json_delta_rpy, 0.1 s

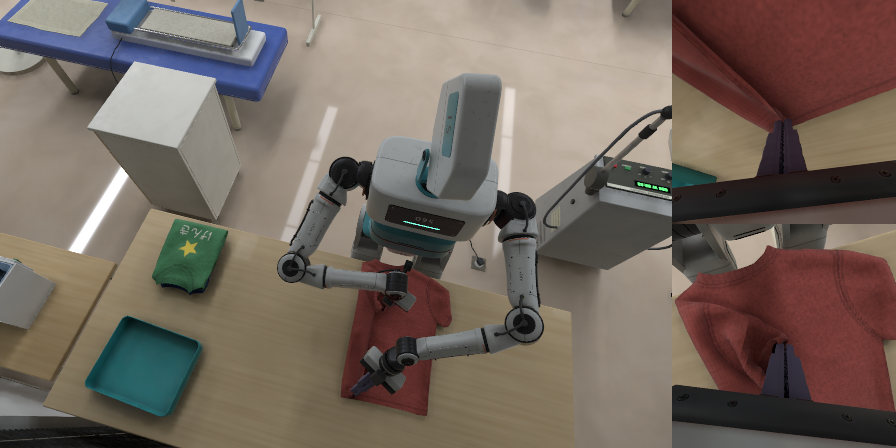R 271 -4 807, -11 9 -99, 42 90 4, 2. L 574 -61 808, 43 -39 -82, 48 86 -16, 2. Base. Camera 680 -133 2100, -45 -9 -89, -25 97 2

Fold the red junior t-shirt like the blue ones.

{"right": {"position": {"x": 0.8, "y": 2.6, "z": -0.5}, "grip": 0.13}, "left": {"position": {"x": 0.6, "y": 0.5, "z": 0.0}, "grip": 0.13}}
